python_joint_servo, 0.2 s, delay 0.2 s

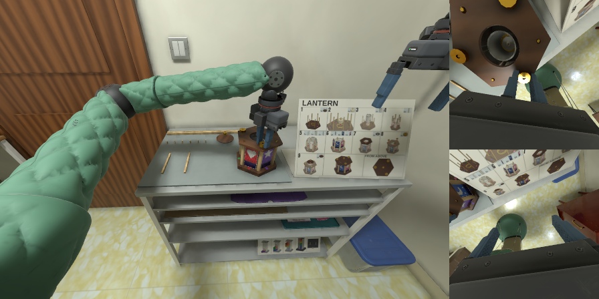R joints 129 67 -97 120 -62 108 -124, 561 -356 320, 0 0 -100, 0 -100 0, 110. L joints 96 26 -79 117 101 -100 -132, 595 -48 158, 1 0 -100, -70 -71 -1, 24. Torso joints 446. Base. Camera 147 11 441, 80 13 -59, 16 -99 0
right.servo_j([2.253, 1.169, -1.685, 2.090, -1.079, 1.876, -2.159])
right.gripper.move(0.110)
left.servo_j([1.684, 0.453, -1.374, 2.039, 1.757, -1.741, -2.308])
left.gripper.move(0.024)
torso.move(0.446)
base.move(0.000, 0.000, 0.000)

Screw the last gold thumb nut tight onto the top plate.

right.servo_j([2.254, 1.169, -1.684, 2.089, -1.077, 1.878, -2.159])
left.servo_j([1.741, 0.460, -1.437, 2.036, 1.792, -1.693, -1.420])
left.gripper.move(0.039)
torso.move(0.444)
